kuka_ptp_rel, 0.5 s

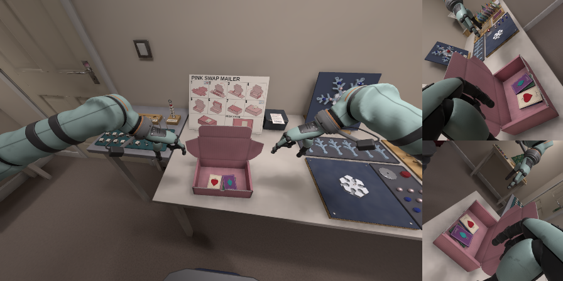R joints 64 70 -36 105 136 -88 -15, 481 -190 207, 3 4 -100, 7 100 4, 42, tips 13 4 105, 13 80 106, 5 36 62. L joints 62 76 -40 121 119 -71 5, 451 167 194, 3 -4 -100, -33 94 -4, 45, tips 13 2 105, 13 -74 105, 5 -37 62. Torso joints 199. Base. Camera 176 9 542, 71 8 -70, 10 -99 -2

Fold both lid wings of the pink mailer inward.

R: PTP_REL {A1 1.64, A2 -6.38, A3 0.37, A4 -8.41, A5 8.16, A6 -9.03, A7 -14.48}
R: GRIP(15.0)
R: SET_thumb({thumb_x 0.0, thumb_y 11.2, thumb_z 0.4})
R: SET_index({index_x 0.0, index_y -15.3, index_z 0.4})
L: PTP_REL {A1 -0.27, A2 -6.39, A3 2.55, A4 -11.21, A5 14.46, A6 -9.34, A7 -24.92}
L: GRIP(18.3)
L: SET_thumb({thumb_x 0.1, thumb_y -16.4, thumb_z 0.3})
L: SET_index({index_x 0.0, index_y 10.6, index_z 0.3})
